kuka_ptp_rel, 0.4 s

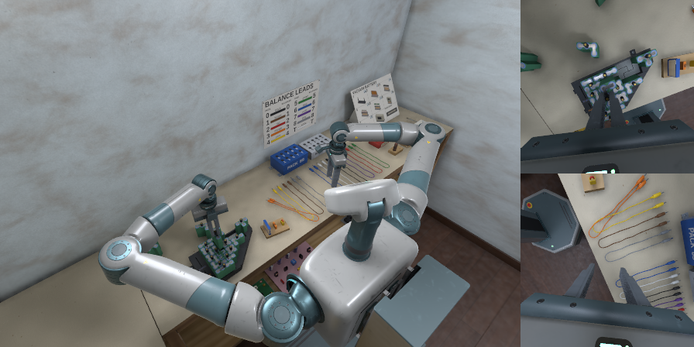R joints 117 73 -108 126 -79 92 -8, 451 -395 188, 0 0 -100, 87 -50 0, 60. L joints 103 39 -99 112 -81 86 57, 554 173 164, 0 0 -100, -26 -97 0, 11. Torso joints 654. Base. Camera -139 413 1093, 61 -43 -66, -60 -80 -5

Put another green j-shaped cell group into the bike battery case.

L: PTP_REL {A1 -3.27, A2 0.02, A3 -1.42, A4 0.56, A5 -3.70, A6 -2.34, A7 0.67}
L: GRIP(0.0)
